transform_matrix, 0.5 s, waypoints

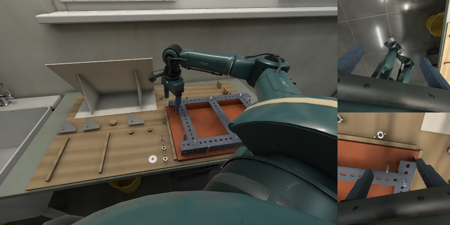R 462 -369 108, 0 0 -100, 99 -15 0, 85. L 278 366 289, 1 0 -100, 62 -78 1, 110. Base. Head -39 43. Camera 94 -52 487, 57 -46 -68, -63 -78 0
right matrix: 0.147 0.989 -0.002 0.462 0.989 -0.147 -0.001 -0.369 -0.001 -0.002 -1.000 0.108; gripper: 0.085
left matrix: 0.783 0.622 0.007 0.278 0.622 -0.783 -0.001 0.366 0.005 0.006 -1.000 0.289; gripper: 0.110
base: 0.000 0.000 0.000
head: -0.680 0.750

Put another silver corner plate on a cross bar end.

right matrix: -0.477 0.879 0.001 0.497 0.879 0.477 0.002 -0.277 0.002 0.002 -1.000 0.081
left matrix: 0.783 0.622 0.008 0.278 0.622 -0.783 -0.001 0.366 0.005 0.006 -1.000 0.289
